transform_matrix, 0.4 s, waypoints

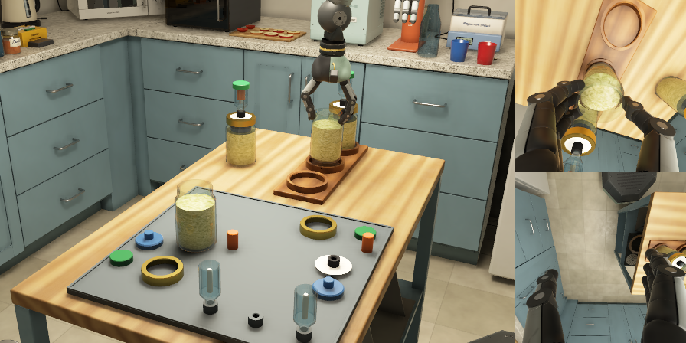R 492 -323 332, 0 0 -100, 0 100 0, 126, tips 0 -75 145, 23 74 147, 0 74 147, -23 74 147. L 611 104 149, 0 0 -100, 98 21 0, 60, tips 0 39 145, 23 -31 147, 0 -38 147, -23 -31 147. Base. Camera 313 1489 615, 30 -87 -40, -94 -33 1
right matrix: -1.000 0.000 -0.002 0.492 0.000 1.000 0.001 -0.323 0.002 0.001 -1.000 0.332; gripper: 0.126; thumb: 0.000 -0.075 0.145; index: 0.023 0.074 0.147; middle: 0.000 0.074 0.147; ring: -0.023 0.074 0.147
left matrix: -0.213 0.977 0.000 0.611 0.977 0.213 0.003 0.104 0.003 0.000 -1.000 0.149; gripper: 0.060; thumb: 0.000 0.039 0.145; index: 0.023 -0.031 0.147; middle: 0.000 -0.038 0.147; ring: -0.023 -0.031 0.147
base: 0.000 0.000 0.000

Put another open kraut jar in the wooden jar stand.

left matrix: -0.213 0.977 -0.007 0.611 0.977 0.213 -0.008 0.104 -0.006 -0.008 -1.000 0.145; gripper: 0.045; thumb: 0.000 0.015 0.139; index: 0.023 -0.018 0.144; middle: 0.000 -0.023 0.145; ring: -0.023 -0.017 0.144
